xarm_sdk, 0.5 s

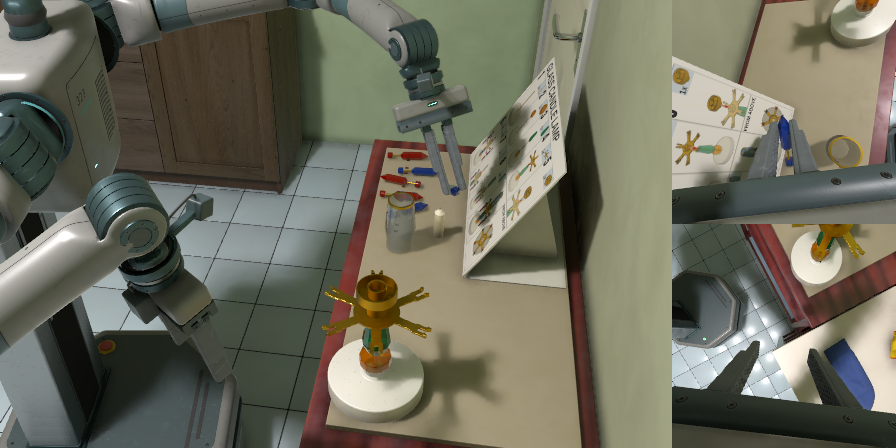R 387 -508 245, 14 15 -98, 71 -71 -1, 75. L 759 -54 174, 29 -43 -86, -95 -21 -21, 17. Camera 592 -1168 988, -3 78 -63, 100 2 -2
right.set_servo_cartesian([387.1, -508.2, 245.0, -179.7, -11.8, 45.0])
right.set_gripper_position(500)
left.set_servo_cartesian([759.2, -54.1, 174.1, -166.1, -27.9, -84.0])
left.set_gripper_position(114)

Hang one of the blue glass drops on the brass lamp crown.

right.set_servo_cartesian([387.0, -508.2, 245.0, -179.7, -11.8, 45.0])
left.set_servo_cartesian([772.4, -128.1, 194.4, -138.5, -19.7, -121.4])
left.set_gripper_position(89)
